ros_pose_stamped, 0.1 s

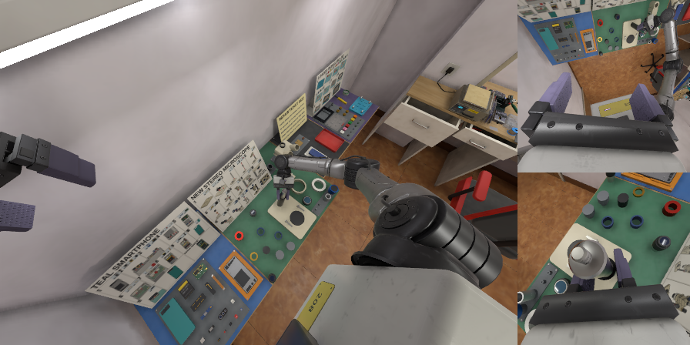R 308 -336 156, -52 60 -61, 75 66 0, 33. L 460 83 753, -16 -22 -96, -26 -93 26, 94. Base. Camera 203 -47 971, 31 -34 -89, -74 -68 0
right_pose: {position: {x: 0.3081, y: -0.3358, z: 0.1564}, orientation: {x: -0.371, y: -0.818, z: -0.182, w: 0.401}}
right_gripper: {position: 0.0327}
left_pose: {position: {x: 0.4598, y: 0.0833, z: 0.7530}, orientation: {x: 0.980, y: -0.143, z: -0.066, w: 0.124}}
left_gripper: {position: 0.0940}
base: {forward: 0.0000, left: 0.0000, turn_left: 0.000}

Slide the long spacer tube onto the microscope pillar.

right_pose: {position: {x: 0.3081, y: -0.3359, z: 0.1519}, orientation: {x: -0.372, y: -0.818, z: -0.181, w: 0.400}}
right_gripper: {position: 0.0195}
base: {forward: 0.0001, left: 0.0000, turn_left: 0.000}
